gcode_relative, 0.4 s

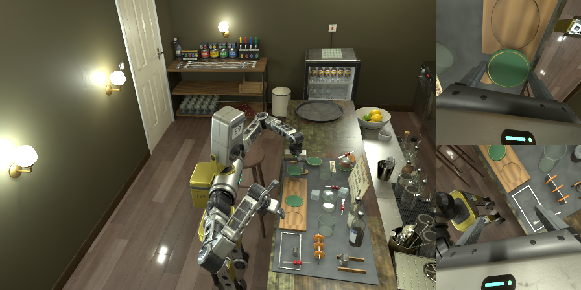R 276 -232 223, 18 47 -87, 93 -36 0, 110. L 373 275 71, 0 1 -100, -100 2 0, 89. Base. Camera 361 -1300 1249, -22 82 -54, 98 20 -8

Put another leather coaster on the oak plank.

T2 G91 G1 X3.5 Y-66.7 Z0.6 A0.0 B0.0 C0.0 S84.3
